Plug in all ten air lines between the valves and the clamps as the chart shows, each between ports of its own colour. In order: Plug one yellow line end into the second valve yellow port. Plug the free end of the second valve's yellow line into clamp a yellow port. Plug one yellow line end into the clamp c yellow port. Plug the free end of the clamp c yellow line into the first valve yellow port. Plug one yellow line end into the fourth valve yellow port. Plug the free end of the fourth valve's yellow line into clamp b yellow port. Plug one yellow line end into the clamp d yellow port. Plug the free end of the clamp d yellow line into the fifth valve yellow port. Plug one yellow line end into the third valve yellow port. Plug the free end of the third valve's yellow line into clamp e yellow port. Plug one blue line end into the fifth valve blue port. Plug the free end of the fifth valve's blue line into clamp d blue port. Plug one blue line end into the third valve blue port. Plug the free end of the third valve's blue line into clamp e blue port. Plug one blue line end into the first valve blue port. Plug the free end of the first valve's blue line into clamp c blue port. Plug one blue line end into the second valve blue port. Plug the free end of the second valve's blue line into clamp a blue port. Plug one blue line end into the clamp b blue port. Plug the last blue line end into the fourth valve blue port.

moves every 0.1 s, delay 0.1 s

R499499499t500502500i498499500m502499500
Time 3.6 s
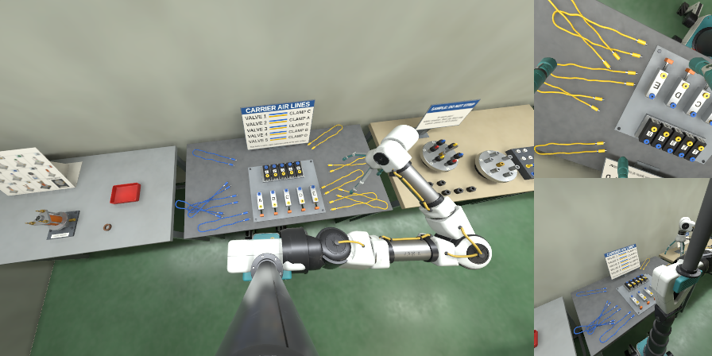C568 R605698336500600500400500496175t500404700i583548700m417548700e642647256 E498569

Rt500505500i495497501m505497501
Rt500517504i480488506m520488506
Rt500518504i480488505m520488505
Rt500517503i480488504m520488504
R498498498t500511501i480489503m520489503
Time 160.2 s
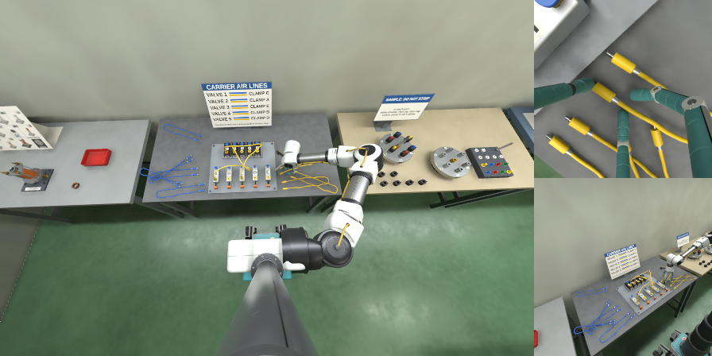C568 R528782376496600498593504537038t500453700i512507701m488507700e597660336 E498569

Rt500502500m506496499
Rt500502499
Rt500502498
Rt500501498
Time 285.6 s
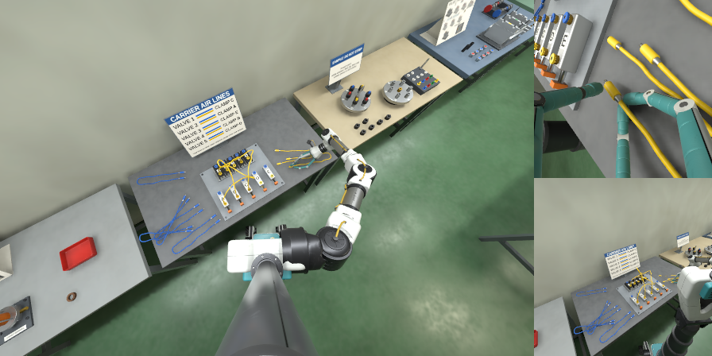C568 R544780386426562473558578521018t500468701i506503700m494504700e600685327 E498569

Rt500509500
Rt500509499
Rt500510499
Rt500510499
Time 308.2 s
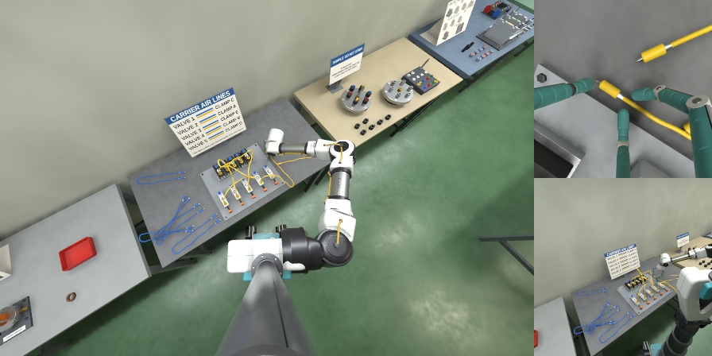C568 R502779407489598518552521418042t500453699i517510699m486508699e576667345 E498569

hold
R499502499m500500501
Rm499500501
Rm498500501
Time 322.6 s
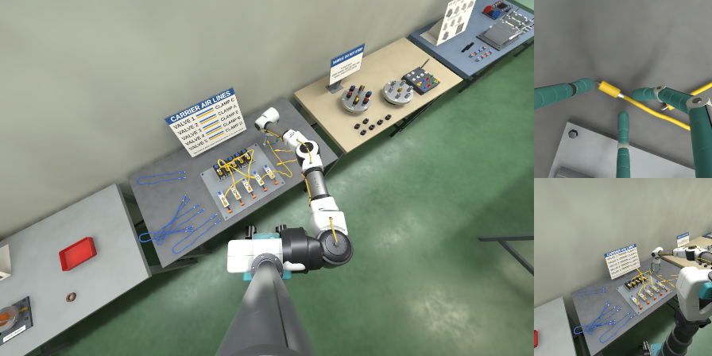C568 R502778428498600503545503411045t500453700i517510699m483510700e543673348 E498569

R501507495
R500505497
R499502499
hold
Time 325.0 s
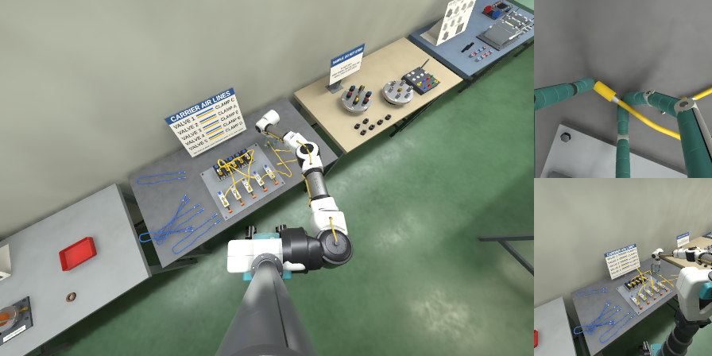C568 R502781427498600503546504411028t500453701i506503699m494503700e543675347 E498569

R501499497505500502500t500502498
R501498496510500504500t500499498
R502497496513500507500t500497498
R501496495517500509500e556488497
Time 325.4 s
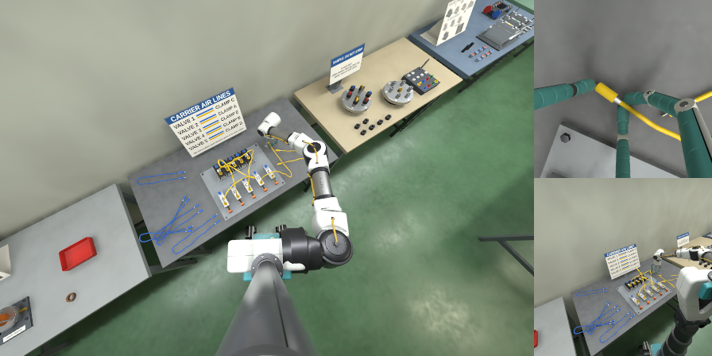C568 R503781427495599513546514412028t500453699i506503699m494503700e555672348 E498569

R501498494519500511500t500499500
R501499493520499511500t500501501
R501500492520499512500
R500501492520499512500t500501501
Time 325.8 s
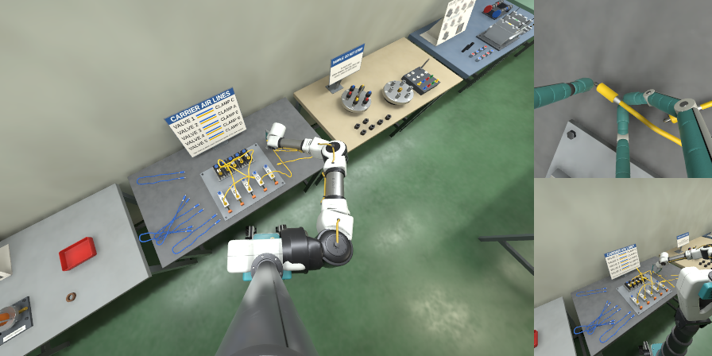C568 R503780428483592535543539419028t500453699i506503699m494503700e574671345 E498569

R500501492521500512500
R500501493521500512500
R501501494521500512500
R501501495520499511500
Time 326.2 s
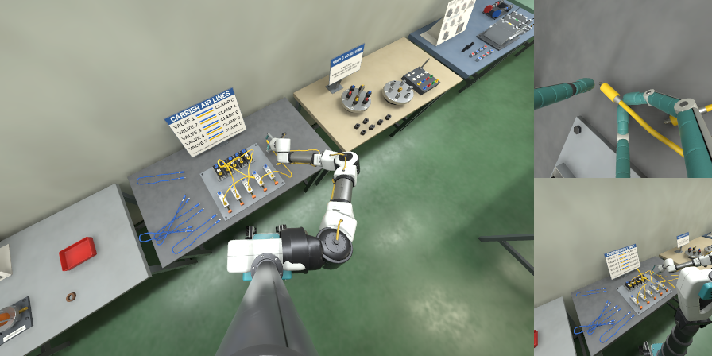C568 R502780427471578556536563431028t500453700i506503699m494503700e587684336 E498569

R501502495518499509500
R501502497514500507500
R502501498511500505500
R501500499
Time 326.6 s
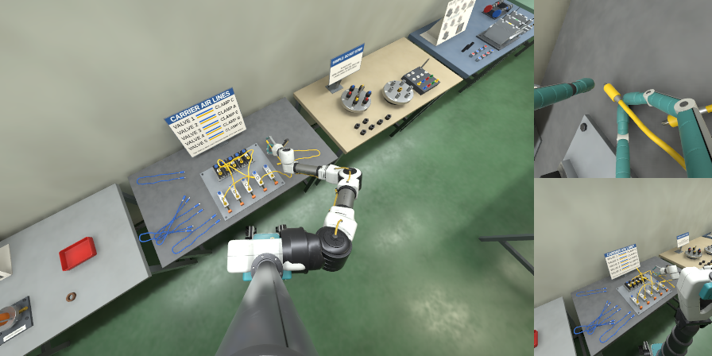C568 R501780427465566567530576442028t500453700i506503699m494503700e592695327 E498569

hold
hold
hold
hold
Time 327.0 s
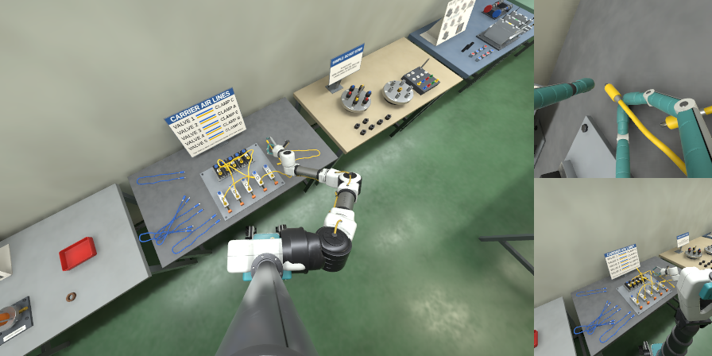C568 R502780427464562569529578445028t500453700i506503699m494503700e593700324 E498569

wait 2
R499499500
R498499501
R498499501
hold
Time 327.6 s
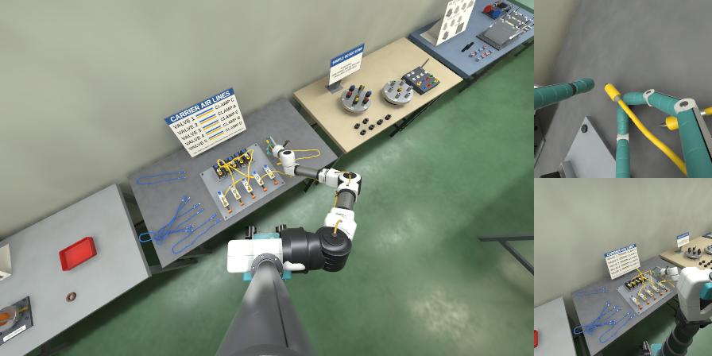C568 R502780427464562569529578445028t500453700i506503699m494503700e593700324 E498569

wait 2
Rt500509500
Rt500507501
Rt500506501
Rt500506501
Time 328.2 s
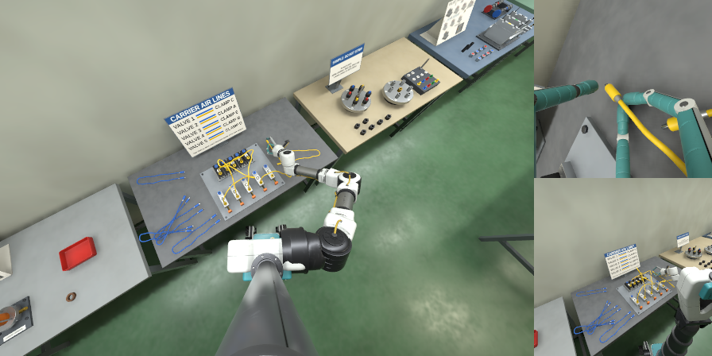C568 R502780428464562569529578445023t500460700i506503699m494503700e593700324 E498569

Rt500508501
Rt500508500
Rt500509500
Rt500509500
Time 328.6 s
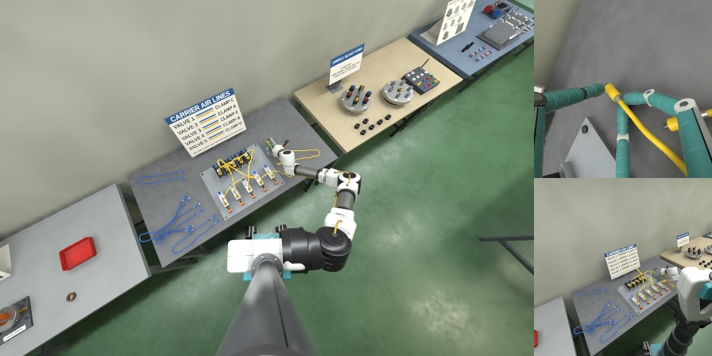C568 R502780428464562569529578445017t500469701i506503699m494503700e593700324 E498569

Rt500508500
Rt500509499
Rt500509499
Rt500509499
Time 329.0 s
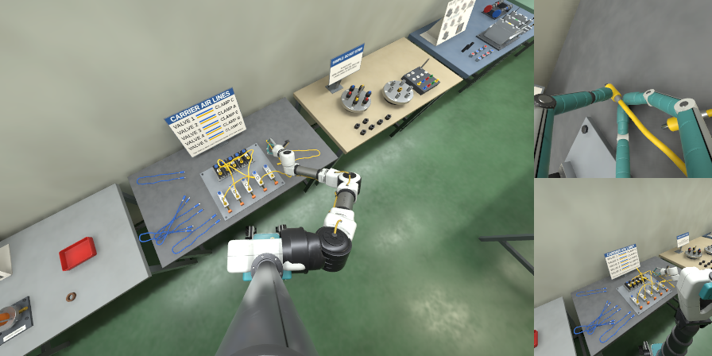C568 R502780428464562569529578445010t500480701i506503699m494504700e593700324 E498569

Rt500509498i499500500
Rt500510498i498500500m501498499
Rt500504498i496498498m505497498
Rt500510496i487492494m513491494
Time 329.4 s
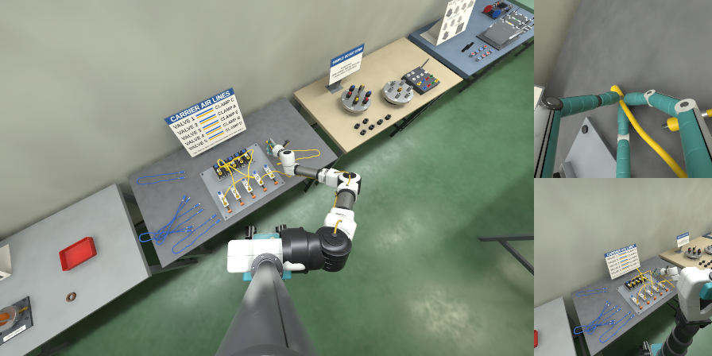C568 R502780428464562569529578445005t500489700i506505700m494505700e593700324 E498569

R499494499t500516494i479487490m521486490
R499486499t500518493i477486489m523486488
R500478499
R500475499t500512496i484490493m516490493
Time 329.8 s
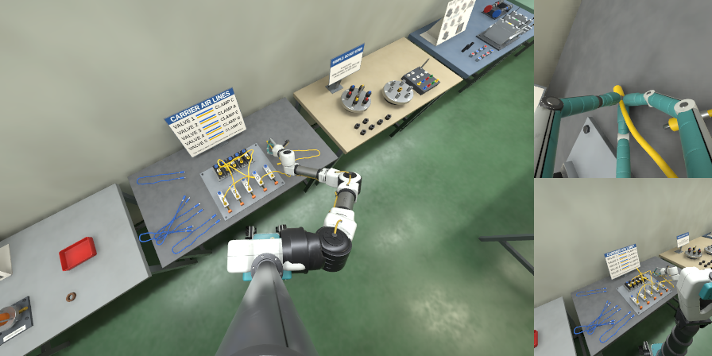C568 R502778428464562570529578445002t500490699i505504699m495504699e593699324 E498569

R499478499
R498486499
R499493499
hold
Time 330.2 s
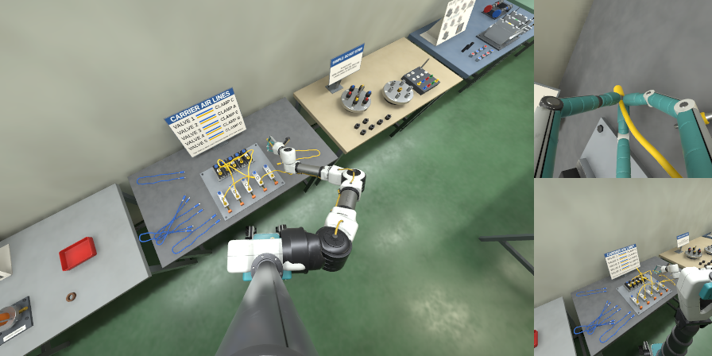C568 R502771428464562570529578445002t500489699i505504699m495504699e596694326 E498569

hold
R497487498498500499500
R495475497495500498500
R492457496491500496500
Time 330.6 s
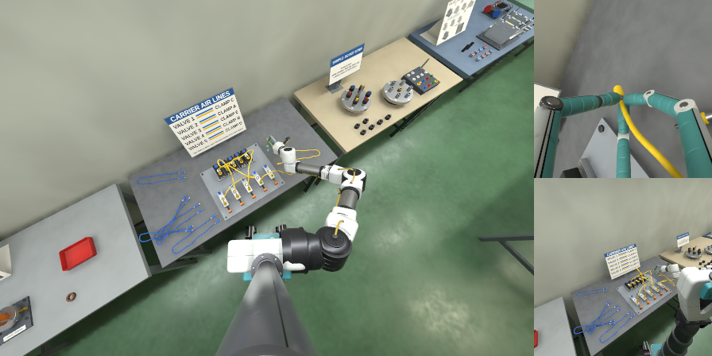C568 R502769427464563569529578444002t500489699i505504699m495504699e596691327 E498569

R491448494488500494500
R488439492485499492500t500514495i482489492m518489491
R484438489482499491500t500516494i480488490m520487490
R479443487480499490500t500518493i478487489m522486488e473426527
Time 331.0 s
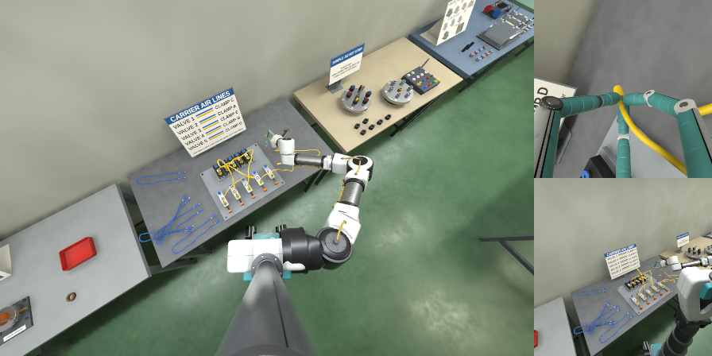C568 R499753425468574559534568435002t500489699i505504699m496504699e594668336 E498569

R475453485478499489500e463437525
R470464483477499489500
R468473482477500489500m522486489
R465480481478500489500
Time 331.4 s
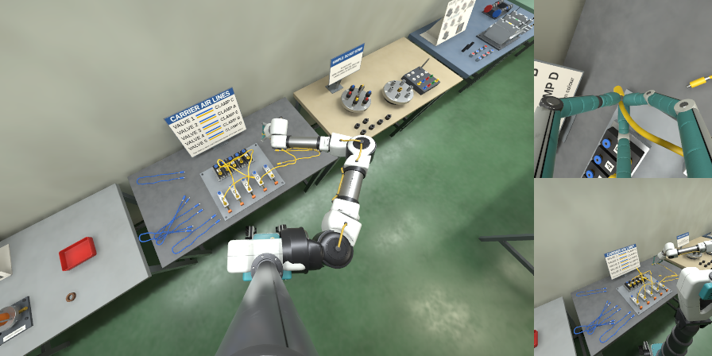C568 R491738419477589539542545421002t500490699i505504699m496504699e580648344 E498569

R464487480478500489500
R462491480478500490500
R462496480478500490500t500515495i481489491m518488491
R462497480478500490500t500517494i479487490m520487490
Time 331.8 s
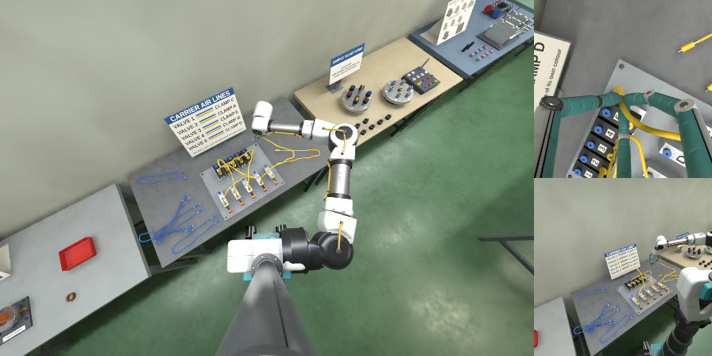C568 R480734412489598514546518413002t500490699i506504699m497504699e559644349 E498569

R462499480478500490500t500515495i481489491m518488491e420509502
R463503480479500490500t500517494i478487490m520487490e415514496
R465507481481500491500t500518493i477487489m521486489
R474517484486501493500
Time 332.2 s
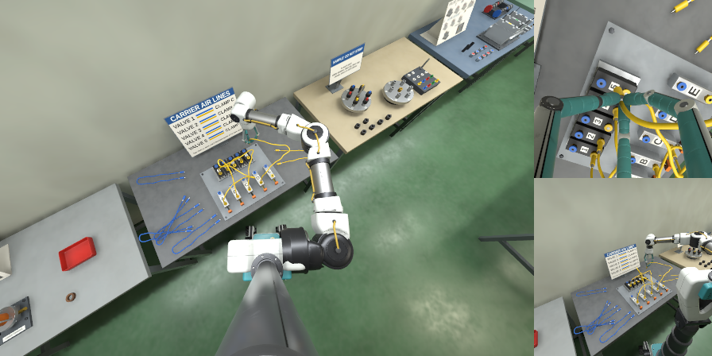C568 R469735403500599488546490412002t500489699i506504699m497504699e532649349 E498569

R486525487491501496500
R499525488
R507520486499500499500
R511514483
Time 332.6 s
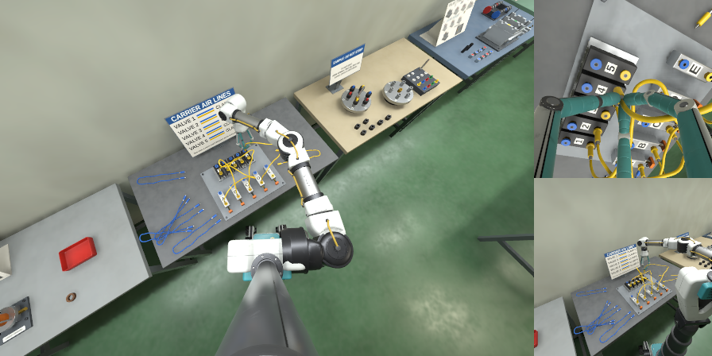C568 R466743398505597477545478414002t500489699i506504699m497504699e525656347 E498569

R511511482t500512496i484490493m514490493
R507506487
hold
R500500497
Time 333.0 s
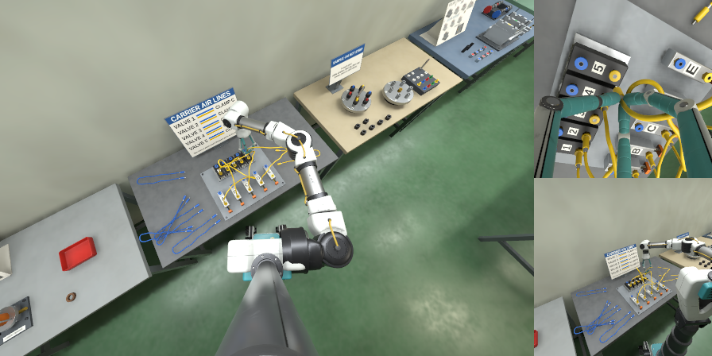C568 R468747393505597478545478414002t500489699i506503699m497504699e531656349 E498569

hold
hold
hold
hold
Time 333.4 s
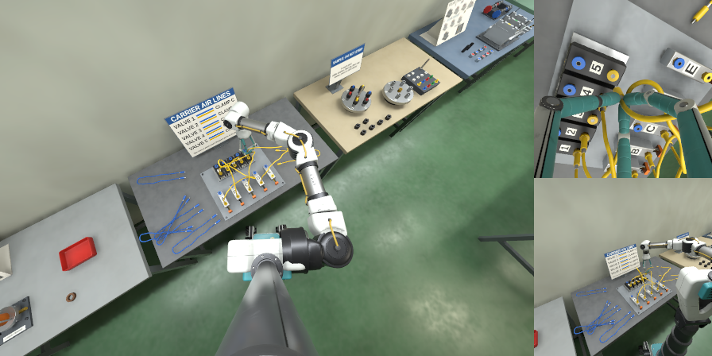C568 R468747393505597478545478413002t500489699i506503699m497504699e531656349 E498569

hold
hold
R498505499502499497500e492499497
R497510499504499495500
